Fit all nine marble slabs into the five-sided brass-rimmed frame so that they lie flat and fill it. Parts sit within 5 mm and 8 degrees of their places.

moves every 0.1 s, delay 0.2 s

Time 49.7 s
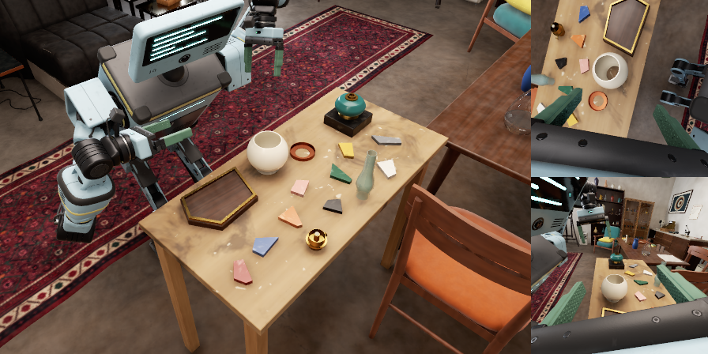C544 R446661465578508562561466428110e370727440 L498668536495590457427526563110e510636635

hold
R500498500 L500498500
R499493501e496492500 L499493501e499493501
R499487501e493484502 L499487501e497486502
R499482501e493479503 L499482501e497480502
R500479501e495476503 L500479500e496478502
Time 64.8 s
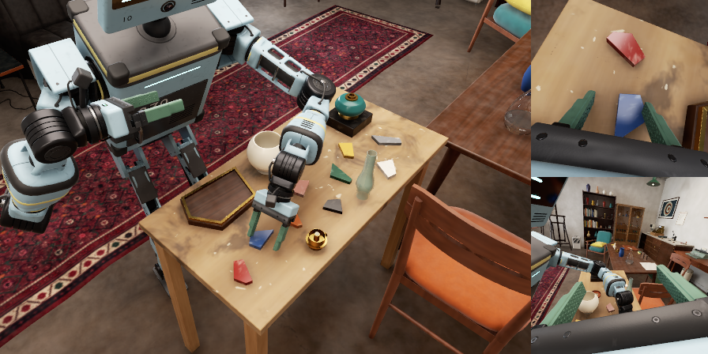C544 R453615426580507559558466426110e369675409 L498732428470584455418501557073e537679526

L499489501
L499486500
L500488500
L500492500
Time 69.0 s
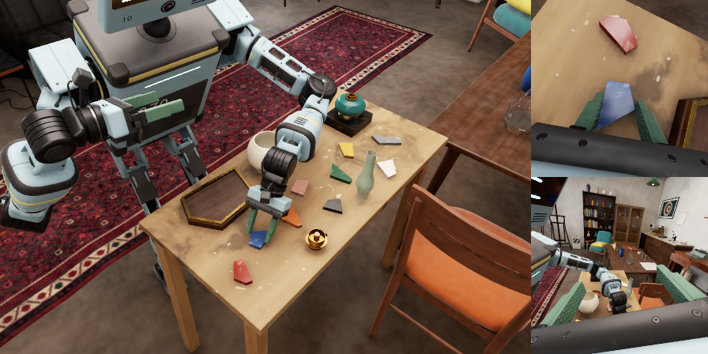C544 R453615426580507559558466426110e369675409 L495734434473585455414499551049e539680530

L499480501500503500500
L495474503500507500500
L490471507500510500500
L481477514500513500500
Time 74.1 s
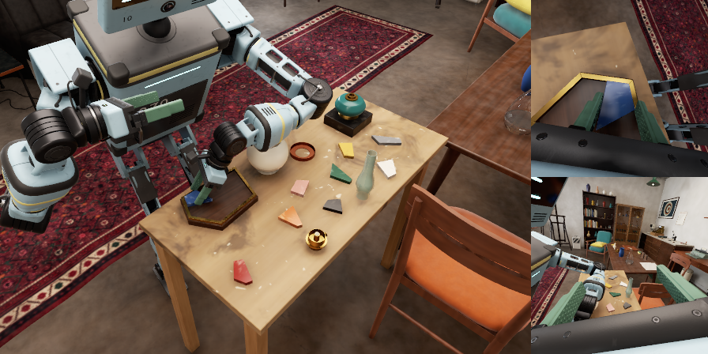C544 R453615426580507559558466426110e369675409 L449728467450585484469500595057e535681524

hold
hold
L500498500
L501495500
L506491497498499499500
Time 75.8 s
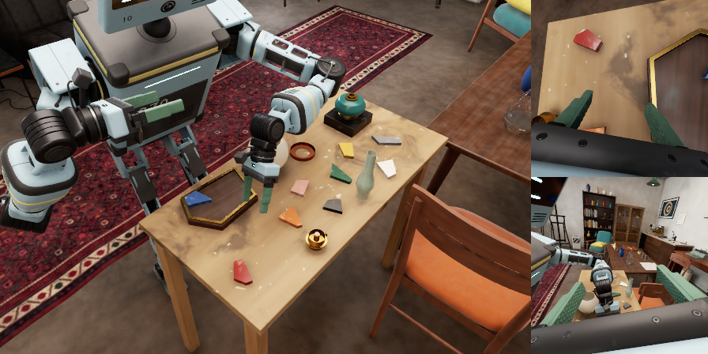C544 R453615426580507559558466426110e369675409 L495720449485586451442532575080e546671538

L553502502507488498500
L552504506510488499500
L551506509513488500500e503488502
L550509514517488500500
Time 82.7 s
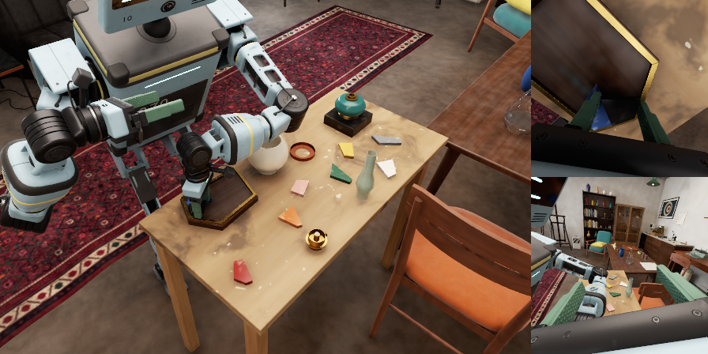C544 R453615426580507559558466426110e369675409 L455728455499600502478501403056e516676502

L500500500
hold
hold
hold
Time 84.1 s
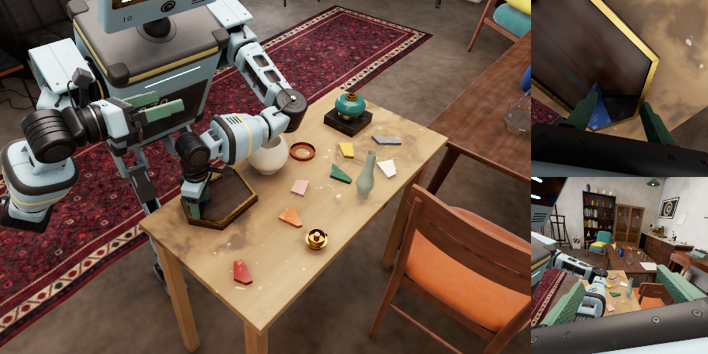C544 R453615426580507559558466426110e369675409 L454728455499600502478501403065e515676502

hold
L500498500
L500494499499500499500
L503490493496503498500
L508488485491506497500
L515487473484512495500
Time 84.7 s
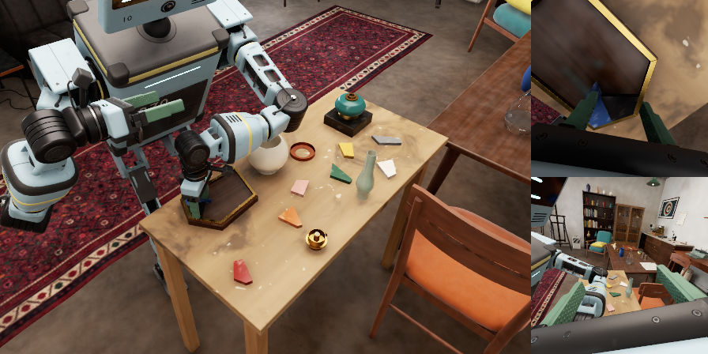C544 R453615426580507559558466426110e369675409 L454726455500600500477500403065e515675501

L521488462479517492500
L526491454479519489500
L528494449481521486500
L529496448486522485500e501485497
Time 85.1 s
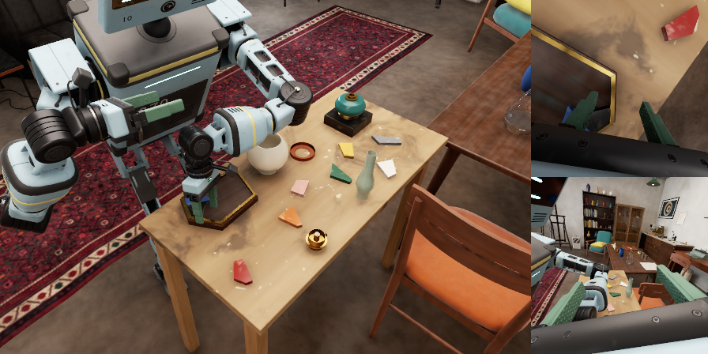C544 R453615426580507559558466426110e369675409 L462721441507597475457480412065e519670502

L528499450491522486500e496487494
L528503452498522487500e490489491
L526508455504522488500
L522512461509520490500
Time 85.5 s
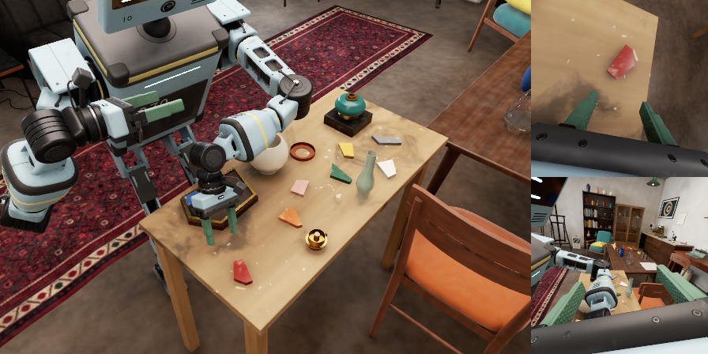C544 R453615426580507559558466426110e369675409 L474720419515588455427479435065e519664501

L518514468511518493500
L513511477510513496500
L508508487507508499500
L503504495503504500500
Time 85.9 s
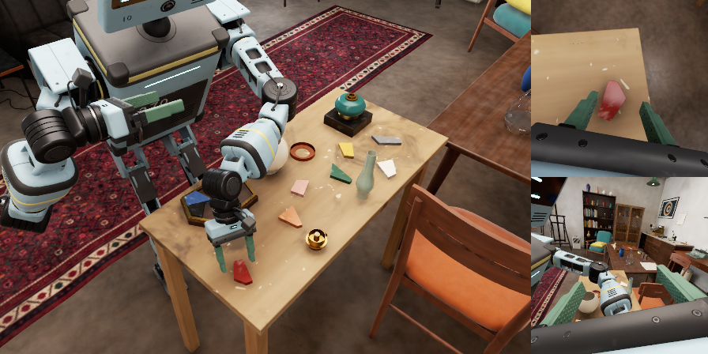C544 R453615426580507559558466426110e369675409 L484725403515592463410497457065e509662494

hold
L500500500500500500500
hold
hold
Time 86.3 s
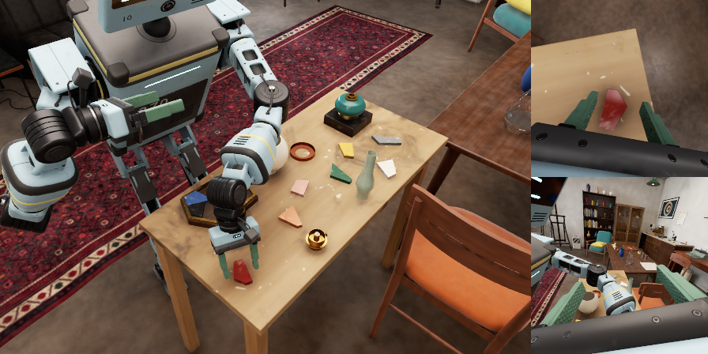C544 R453615426580507559558466426110e369675409 L486726401513593467407500462065e503663492

L499508501
L499515502500501500500
L500517502
L501514501
L500510500501500499500
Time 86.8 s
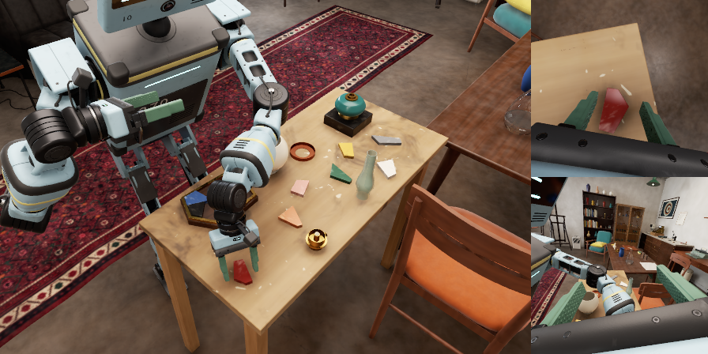C544 R453615426580507559558466426110e369675409 L485730402513593467407500463065e503665492

L500505500
L500502500500500500500
hold
hold
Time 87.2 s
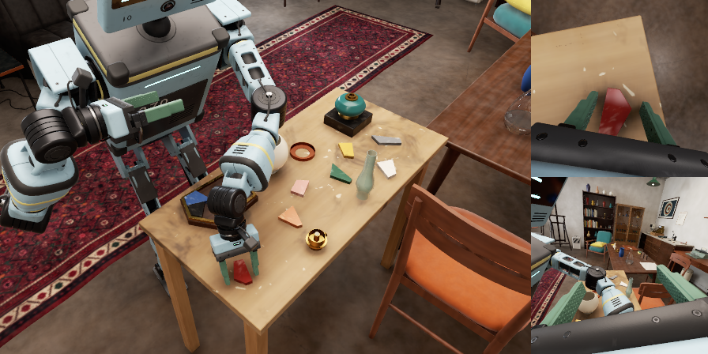C544 R453615426580507559558466426110e369675409 L486734402514594467407501463065e502667492

L499500500500500500460
L499500500500500500460
L500500500500500500460
L500500500500500500460
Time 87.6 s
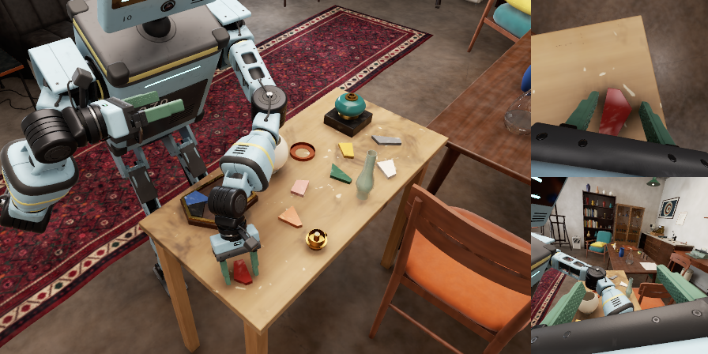C544 R453615426580507559558466426110e369675409 L486734402514593467407500463056e502667492

L500500500500500500490
L500500500500500500490
L500500500500500500490
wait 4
L500497500
L500494501
L499488503500497500500
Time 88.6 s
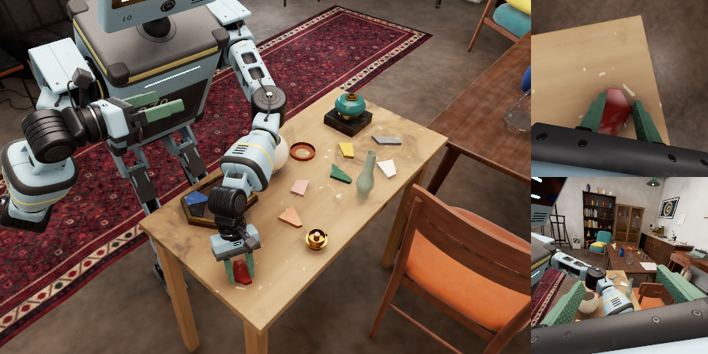C544 R453615426580507559558466426110e369675409 L486734402514594467407501463041e502667492

L498483507500493500500
L496477516500486500500
L494475526500479500500
L490477535501472500500
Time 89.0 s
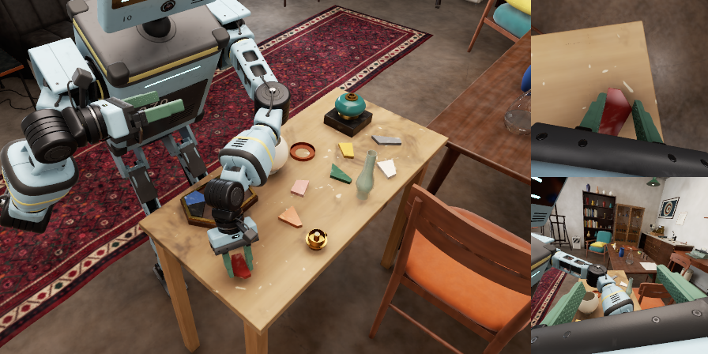C544 R453615426580507559558466426110e369675409 L485728404516593468410500456041e504664492

L488483541501467500500
L486490546501465500500
L486496549501465500500
L485502550501464500500
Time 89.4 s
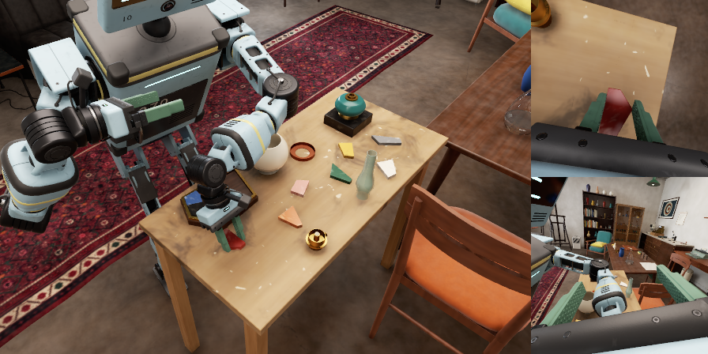C544 R453615426580507559558466426110e369675409 L480719420528593477437500422041e510659494

L485507549501465500500e501506501
L485511544501469500500e500502500
L487512537501473500500e499503500
L491510526501480500500e498506500
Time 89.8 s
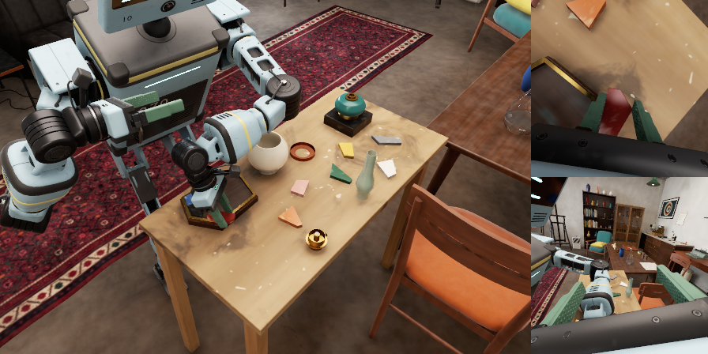C544 R453615426580507559558466426110e369675409 L473720441535593494484500401041e511661495

L495507516501488500500
L497503508501494500500
L499501502
hold
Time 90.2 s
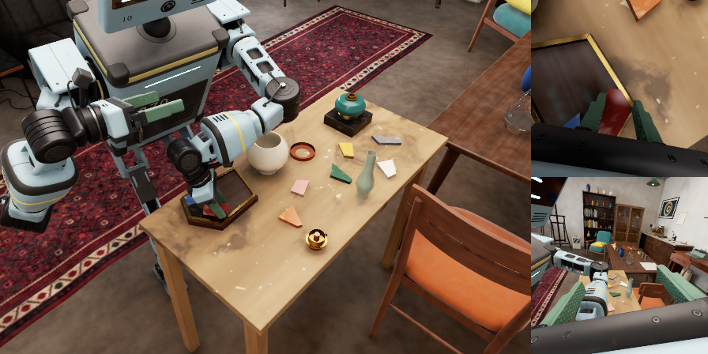C544 R453615426580507559558466426110e369675409 L470724451536593504509500400041e511663495

hold
hold
L500501500500501501500
L499503500
L500504500
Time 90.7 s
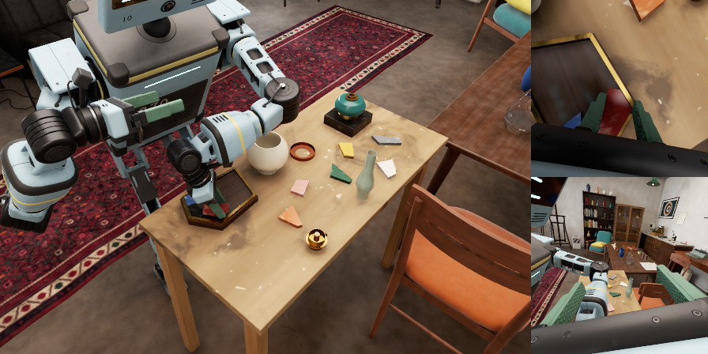C544 R453615426580507559558466426110e369675409 L470724451536593504510501400041e511663495

L500504500
L500504500
L500505500
L500505500
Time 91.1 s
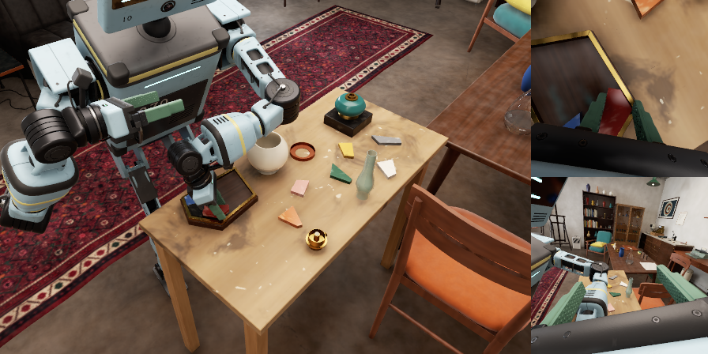C544 R453615426580507559558466426110e369675409 L470726451535594504509501400041e511664495

L500504500
L500503499
L500503499
L500500500
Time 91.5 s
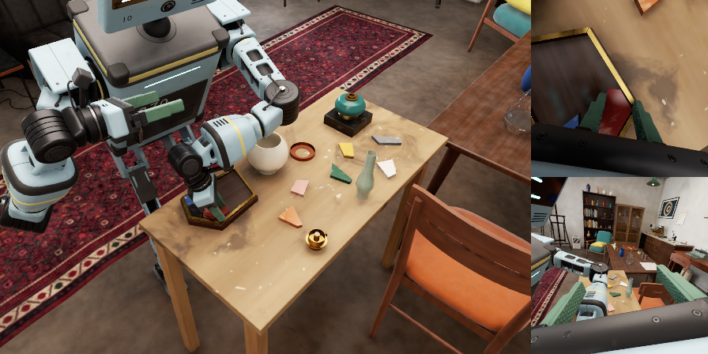C544 R453615426580507559558466426110e369675409 L470728451535593504509501400041e511665496

hold
hold
hold
hold
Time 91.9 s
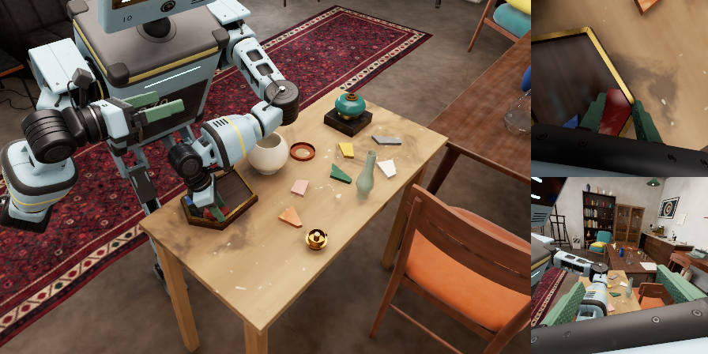C544 R453615426580507559558466426110e369675409 L470728451535594504509501400041e511665495

hold
L499500499
L499499497
hold
L499500499500500500510
L500500500500500500509
L500500500
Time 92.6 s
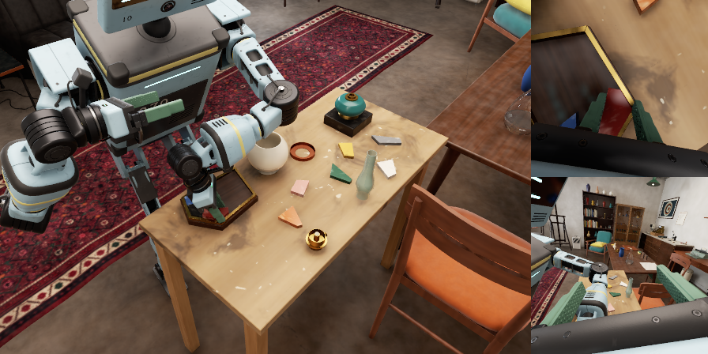C544 R453615426580507559558466426110e369675409 L470728450535594504509501400041e510665495

hold
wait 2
L500497500
L501494500500501500500
L507490501500505499500
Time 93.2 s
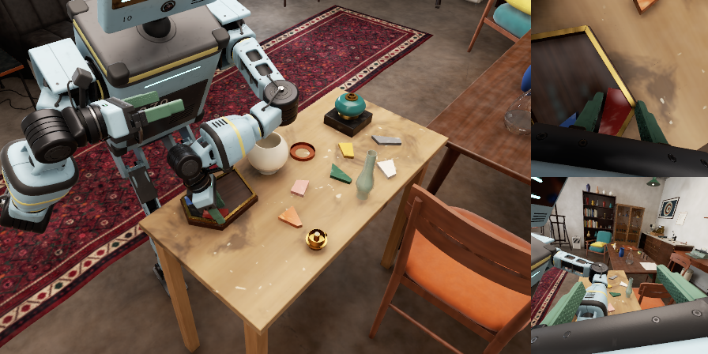C544 R453615426580507559558466426110e369675409 L469728450535594504509501400050e510665495

L516487501500512499530
L529487501499521498500
L540489502499530496500
L548493503499537495500
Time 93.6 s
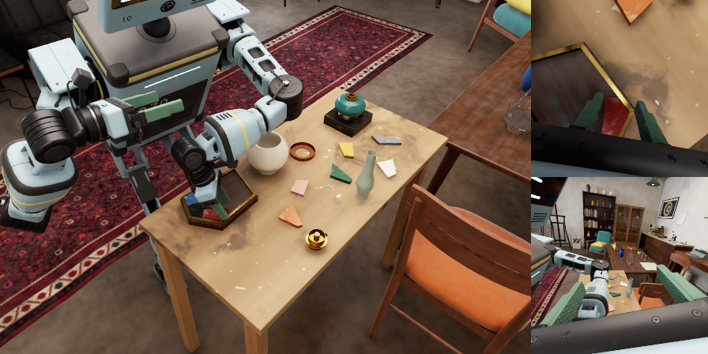C544 R453615426580507559558466426110e369675409 L474723450536593499496501400056e513662496

L552496502498542495500
L552501502497543496500e547484550
L551505503496542496500e544489557
L544509503496538497500e534495553
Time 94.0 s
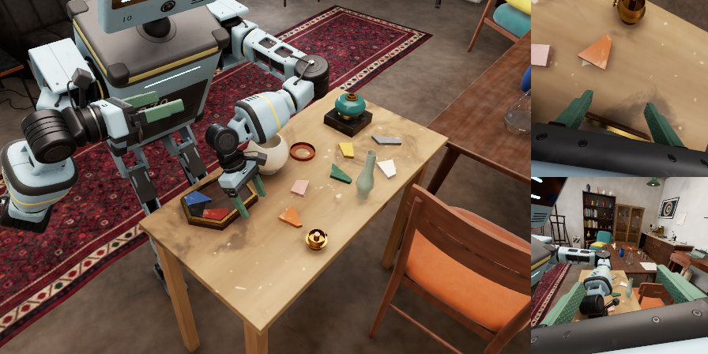C544 R453615426580507559558466426110e369675409 L496720451535590475442500419080e531654510

L536511502496533498500e525499547
L524510501497524499500
L515507500498515499500
L507504500
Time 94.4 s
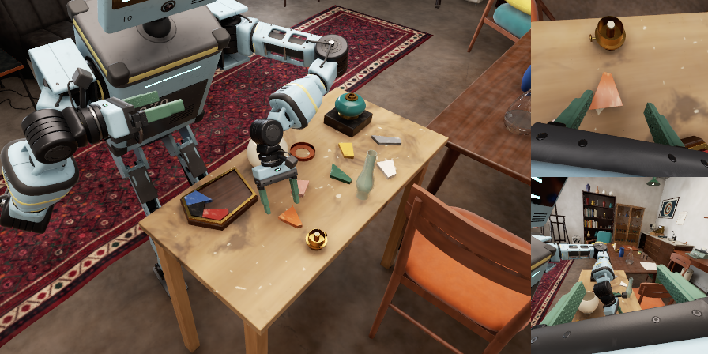C544 R453615426580507559558466426110e369675409 L512724452521587456410500456080e547651533

L502501500
L499500500500500500500
hold
L499501500
L499508500
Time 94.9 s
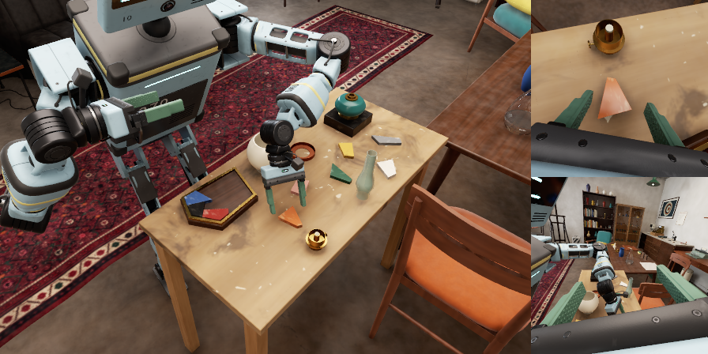C544 R453615426580507559558466426110e369675409 L516726453516586452405500468080e549652538

L500514500
L500516500
L500514500
L500510500
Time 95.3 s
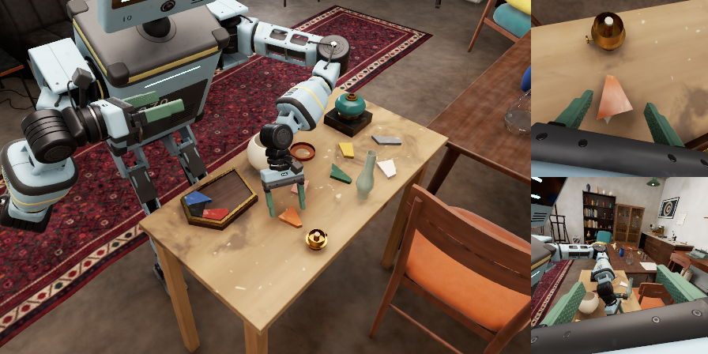C544 R453615426580507559558466426110e369675409 L516730453516586452405500468080e549654538

L500505500
hold
hold
L500500500500501500460
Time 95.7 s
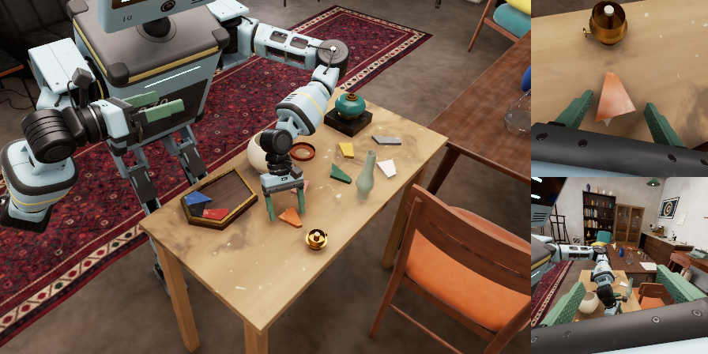C544 R453615426580507559558466426110e369675409 L516734453516586452405500468080e548657537

L500500500500501500460
L500500500500500500460
L500500500500500500460
L500500500500500500490
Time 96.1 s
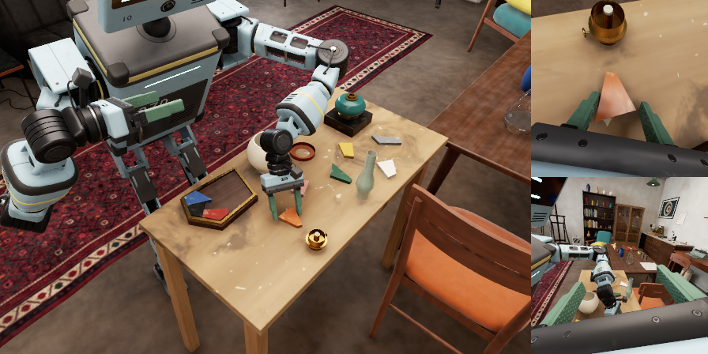C544 R453615426580507559558466426110e369675409 L516734453515586452405500469056e548657538

L500500500500500500490
L500500500500500500490
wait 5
L500497500e500495499
L500493500
L497487501
L493480503
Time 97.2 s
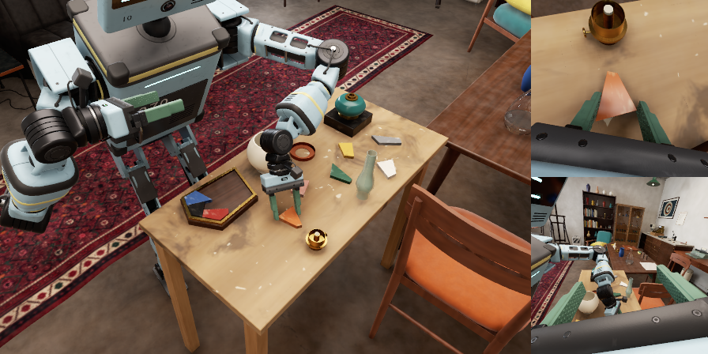C544 R453615426580507559558466426110e369675409 L516733453516586452405500469055e548656537

L485474506
L476473509e499484496
L466478512e495487488
L458485515e493492483
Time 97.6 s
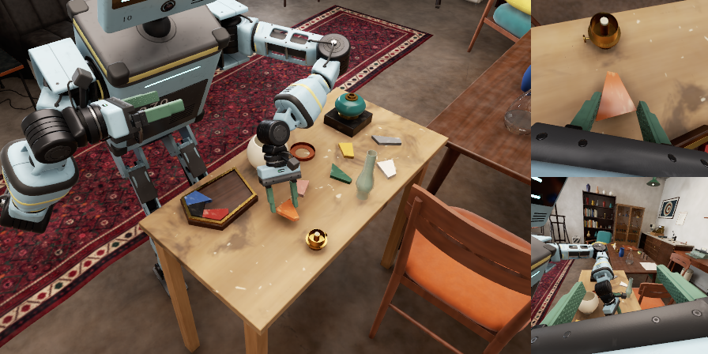C544 R453615426580507559558466426110e369675409 L512725454515586452405500469055e549652538

L454493517500501500500
L451498517
L449501518
L450501518e478507465
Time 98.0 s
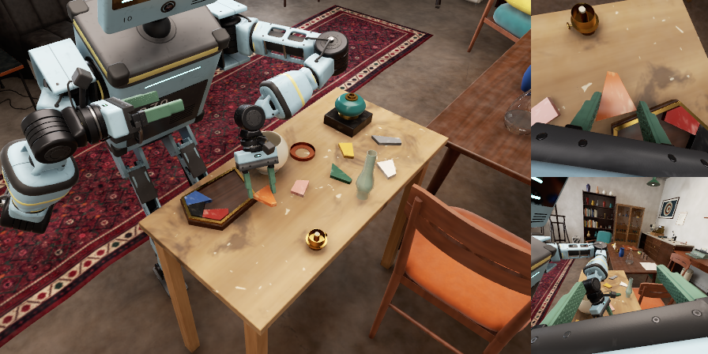C544 R453615426580507559558466426110e370675409 L498718459515586452405500469055e546649531

L451502518500501499500e474508463
L452505517e471513463
L458509515e470514467
L465512512
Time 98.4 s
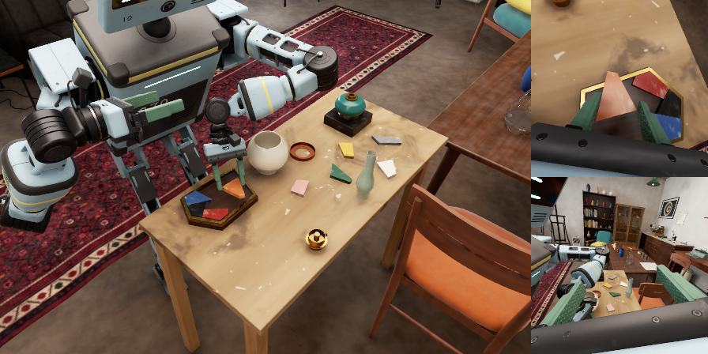C544 R453615426580507559558466426110e369675409 L473718468515586452405500470055e536653516

L477511508501501501500
L487508505
L494504503500500500500
hold
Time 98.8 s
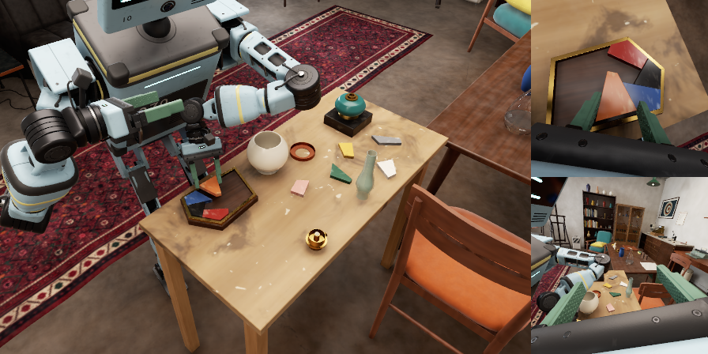C544 R453615426580507559558466426110e369675409 L458722473515586452404500470055e525659505

L500500500
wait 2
L500500499
L499501499
L499503500
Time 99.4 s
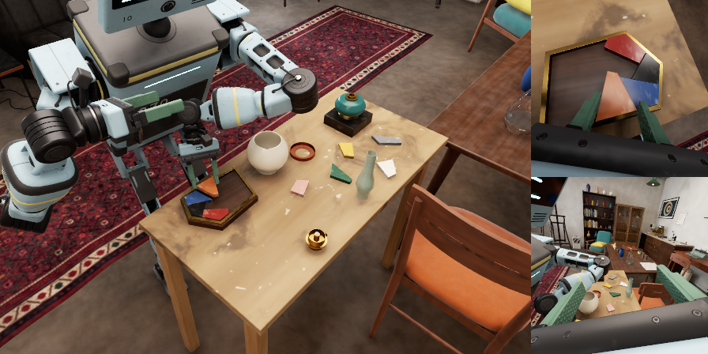C544 R453615426580507559558466426110e369675409 L456724474515586452404500471055e523661503

L500504500
L500504500
L500505500
L500504500
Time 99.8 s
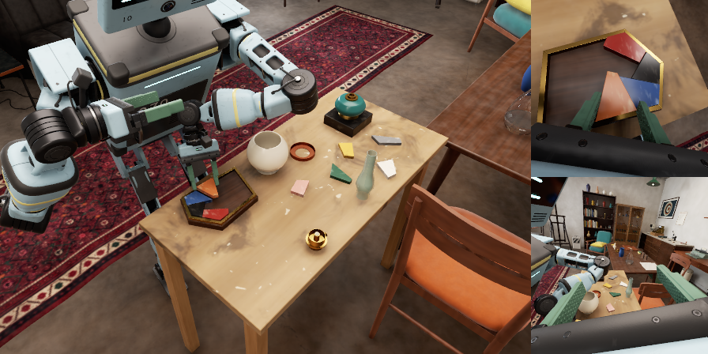C544 R453615426580507559558466426110e369675409 L456725474515586452404500471055e523661503

L500503500
L500502500
L500500500
hold
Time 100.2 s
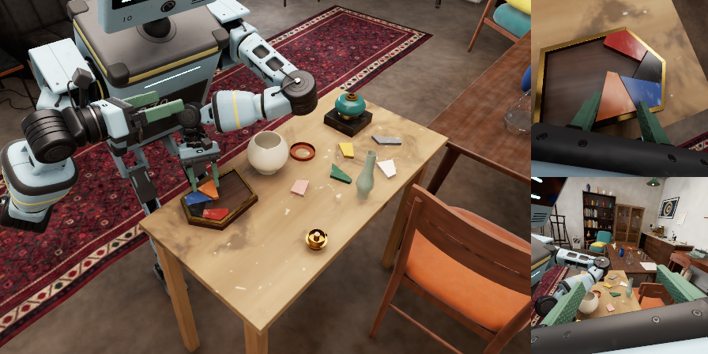C544 R453615426580507559558466426110e369675409 L456726473515586452404500471055e523663504

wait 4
L499499500
hold
hold
L499500500500500500510
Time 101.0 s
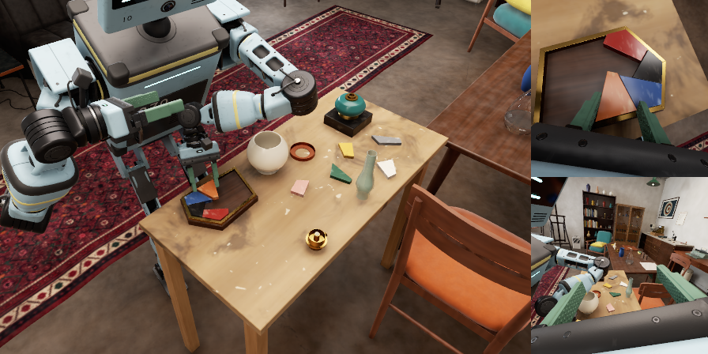C544 R453615426580507559558466426110e369675409 L456726473515586452404500471055e523663503

L499500500500500500509
L500500500
hold
hold
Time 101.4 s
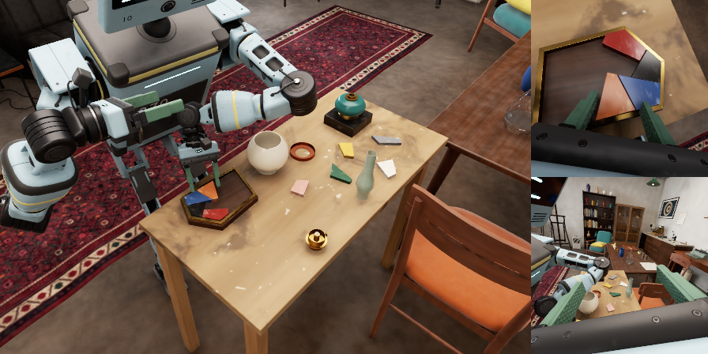C544 R453615426580507559558466426110e369675409 L455726473515586452404500471065e523663503

hold
L500498500
L501494500
L506490499
L513486498499501499500
L525484496
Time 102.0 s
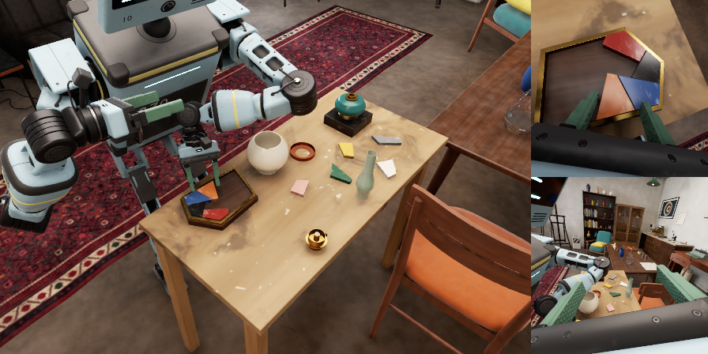C544 R453615426580507559558466426110e369675409 L456725473515586452404500471064e523662503

L535484494499502498500
L543485492499502498500e533476534
L548486491499502498500e531475539
L551486492500502497500
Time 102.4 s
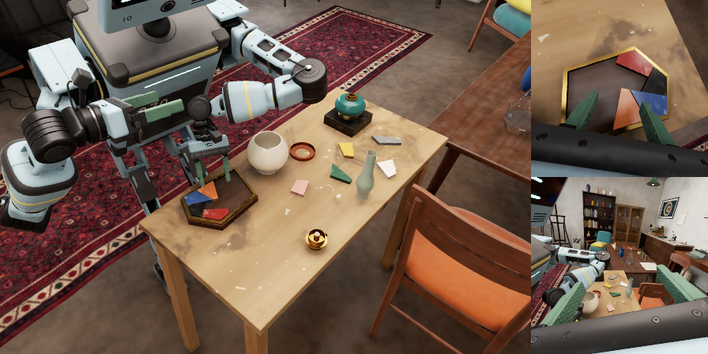C544 R453615426580507559558466426110e369675409 L466719472516586451404502472064e532656511

L551488494501502498500
L551491498501502498500
L551494503502502498500e520487548
L551497508503502499500e516490549
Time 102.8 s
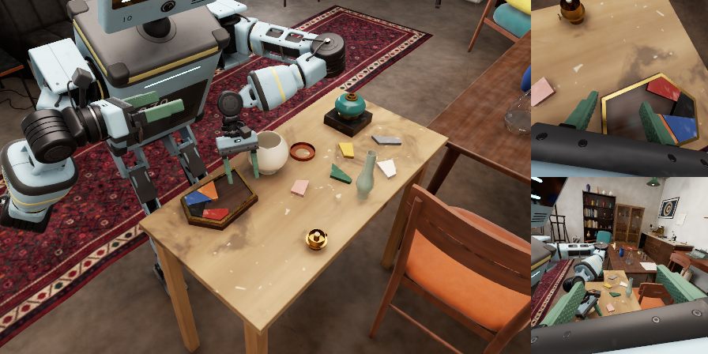C544 R453615426580507559558466426110e369675409 L485713469517585450403505475064e545646529

L551499512504502500500e513494551
L551500515505502501500e509493549
L549501518506502501500
L547501521507502500500
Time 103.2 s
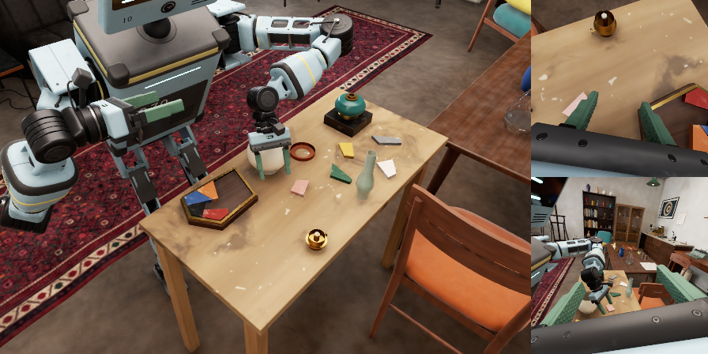C544 R453615426580507559558466426110e369675409 L510711472516587453403507479064e552643551

L547500524506502500500
L545502527506502501500e499501539
L544502530507502501500e498501536
L541504532508503501500e497502531
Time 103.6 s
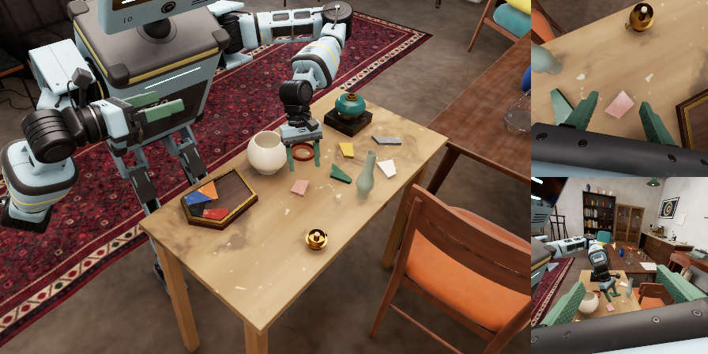C544 R453615426580507559558466426110e370675409 L531712481514591461402507482064e554642571

L537510535510503502500e496505527
L533513538511502503500e496506523
L530517541511502503500e496507521
L528518542512502503500e496505518
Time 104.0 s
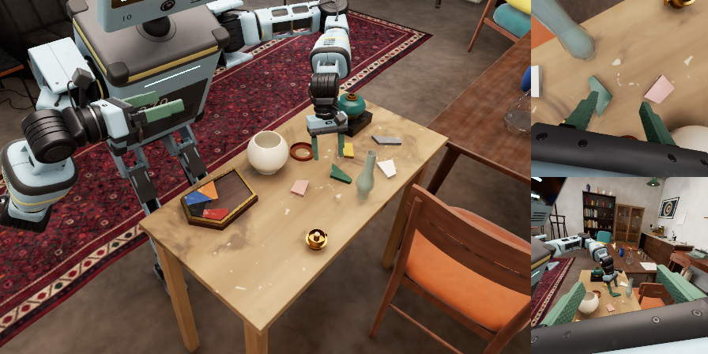C544 R453615426580507559558466426110e369675409 L549714495510595472401507487064e552643585

L527519542512502504500
L524518539511502504500
L520516533510502503500
L514510523507501502500
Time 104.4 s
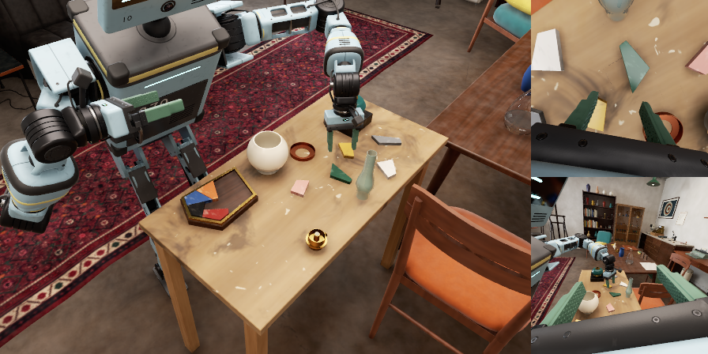C544 R453615426580507559558466426110e369675409 L562722514504599488400503491064e550646594

L508506514505501501500
L504503507
L501501502501500500500
hold
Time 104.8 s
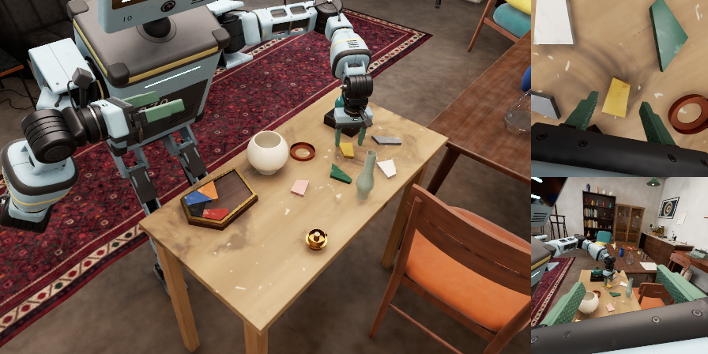C544 R453615426580507559558466426110e369675409 L568726524500600499400500493064e549648596

hold
hold
L500507500
L500514500
L500516501
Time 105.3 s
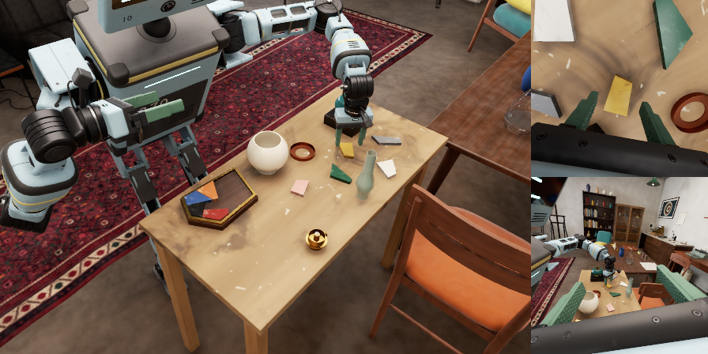C544 R453615426580507559558466426110e369675409 L568727525500600500400500493064e549648596

L500513500
L500509500
L500505500
hold
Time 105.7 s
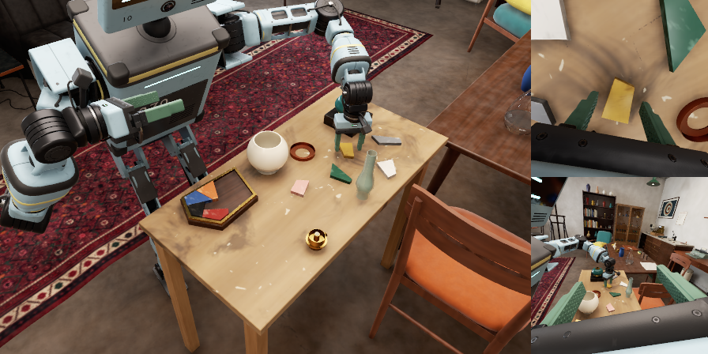C544 R453615426580507559558466426110e369675409 L568733526500600500400500493064e550649594

hold
L500500500500500500460
L500500500500500500460
L500500500500500500460
